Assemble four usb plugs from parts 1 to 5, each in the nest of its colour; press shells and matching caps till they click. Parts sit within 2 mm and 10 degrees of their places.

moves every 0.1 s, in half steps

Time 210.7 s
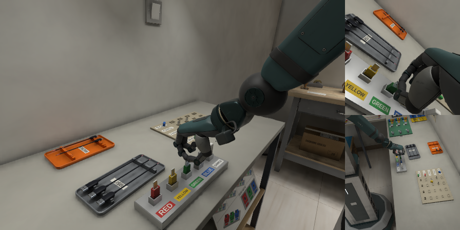C520 R513567352492599507428490569000t517540605i519551606m507544571e581450293

R503524499t501508497i501493497
R503530499t503515492i503487492m500500498
R503534499t504520488i504482488m500500497
Ri504482489
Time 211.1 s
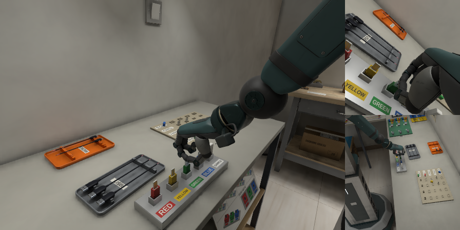C520 R513568352491599507428489569000t517541604i520551605m507544568e580451294

R503526497t503518490m500500497
R503516497t504519490m500500497
R503508499
R500500500t504519489m500501498
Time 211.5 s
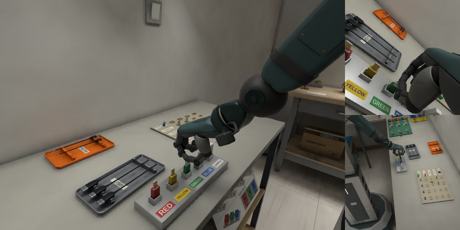C520 R513568352492599506428490569000t517541605i519550606m507544564e581451293

R500496500t504519488
Rt504519487i504482487m500501499
Rt504520486
hold
